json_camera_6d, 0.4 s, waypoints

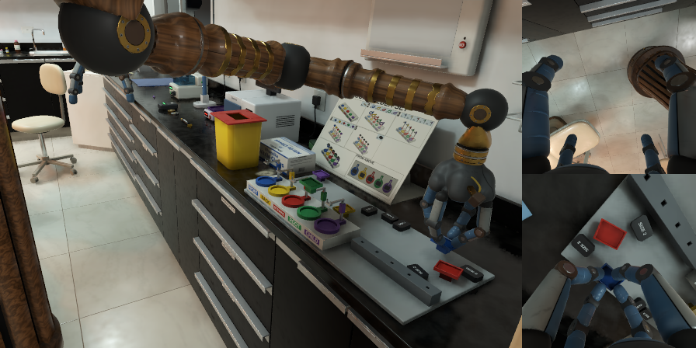R 412 135 837, -4 91 41, -50 -37 78, 30, tips 0 -25 177, 21 -1 178, 0 25 178, -20 -1 178. L -492 -253 1177, -4 92 39, 89 21 -40, 195, tips 0 110 179, 110 0 179, 0 -110 179, -110 0 179. Base. Camera 506, 4 -92 -39
{"right": {"position": [0.412, 0.135, 0.837], "rotation": [-0.863, 0.172, -0.475, -0.503, -0.374, 0.779], "gripper": 0.030, "thumb": [0.000, -0.025, 0.177], "index": [0.021, -0.001, 0.178], "middle": [0.000, 0.025, 0.178], "ring": [-0.020, -0.001, 0.178]}, "left": {"position": [-0.492, -0.253, 1.177], "rotation": [0.445, -0.332, 0.832, 0.894, 0.205, -0.397], "gripper": 0.195, "thumb": [0.000, 0.110, 0.179], "index": [0.110, 0.000, 0.179], "middle": [0.000, -0.110, 0.179], "ring": [-0.110, 0.000, 0.179]}, "base": [0.000, 0.000, 0.000]}

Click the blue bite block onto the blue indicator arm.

{"right": {"position": [0.341, 0.085, 0.880], "rotation": [-0.866, 0.170, -0.470, -0.497, -0.374, 0.782], "gripper": 0.015, "thumb": [0.000, -0.016, 0.173], "index": [0.004, 0.000, 0.169], "middle": [0.000, 0.008, 0.169], "ring": [-0.002, 0.000, 0.168]}, "left": {"position": [-0.493, -0.253, 1.178], "rotation": [0.445, -0.333, 0.831, 0.895, 0.203, -0.398], "gripper": 0.195, "thumb": [0.000, 0.110, 0.179], "index": [0.110, 0.000, 0.179], "middle": [0.000, -0.110, 0.179], "ring": [-0.110, 0.000, 0.179]}, "base": [0.001, 0.000, 0.001]}
